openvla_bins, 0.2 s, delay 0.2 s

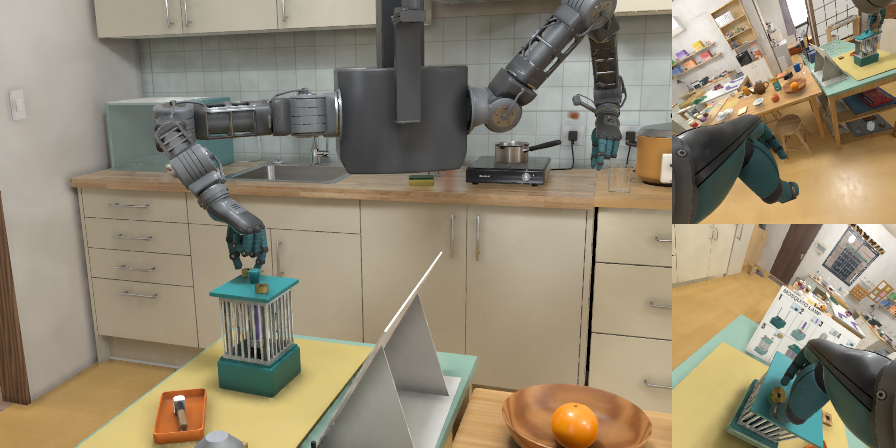R -177 80 1417, 3 97 24, 89 8 -44, 17, tips 15 24 125, 15 68 125, 7 45 64, -11 43 56. L 716 -165 1932, -14 96 24, 9 -23 97, 23, tips 15 -20 124, 15 -73 125, 7 -43 74, -10 -40 66. Base. Camera 644, -3 -97 -23

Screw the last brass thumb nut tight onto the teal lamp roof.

128 127 128 125 43 108 49 128 129 127 128 128 128 128 128 129 128 128 129 128 128 128 128 128 128 62 128 128 128 128 128 128 128 128 128 128 128 128 128 128 128
